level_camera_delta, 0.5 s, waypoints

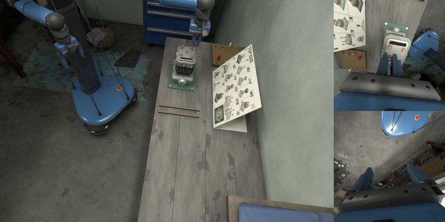R -422 853 797, 8 99 -6, 59 0 81, 94. L 211 752 871, 0 100 0, -100 0 10, 13. Base. Camera 1046, 7 86 51, 100 -8 0

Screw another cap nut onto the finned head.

R500500500 L500539501500501500487 B500500500
